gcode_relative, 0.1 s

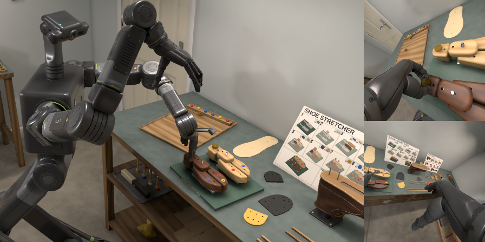R 422 -307 578, 0 0 -100, 100 0 0, 96, tips 15 -12 123, 21 106 124, 4 106 125, -13 107 122, -28 104 102. L 525 77 103, 0 1 -100, -24 -97 -1, 23, tips 15 -28 125, 24 -65 126, 6 -66 126, -10 -41 66, -21 -39 59. Base. Camera 364 -1353 1022, 7 88 -47, 100 -5 6

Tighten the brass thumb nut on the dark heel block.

T2 G91 G1 X0.4 Y0.0 Z-0.2 A0.0 B0.0 C-3.0 S5.3
T2 M100 (thumb) 0.7 -7.5 -3.4
T2 M100 (index) -0.9 3.7 -1.3
T2 M100 (middle) 0.0 4.1 -1.4
